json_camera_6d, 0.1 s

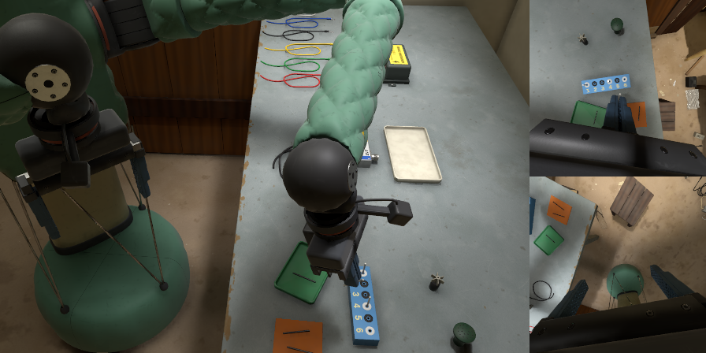R -212 39 574, 0 71 70, -81 41 -41, 110. L 130 148 667, 31 72 62, -40 69 -60, 2. Camera 713, 0 -71 -70
{"right": {"position": [-0.212, 0.039, 0.574], "rotation": [0.580, 0.575, -0.578, -0.815, 0.405, -0.415], "gripper": 0.110}, "left": {"position": [0.130, 0.148, 0.667], "rotation": [0.862, 0.066, -0.503, -0.403, 0.691, -0.600], "gripper": 0.002}}

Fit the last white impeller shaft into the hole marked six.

{"right": {"position": [-0.213, 0.039, 0.574], "rotation": [0.580, 0.574, -0.578, -0.815, 0.406, -0.414], "gripper": 0.110}, "left": {"position": [0.144, 0.165, 0.666], "rotation": [0.814, -0.073, -0.576, -0.374, 0.694, -0.616], "gripper": 0.004}}
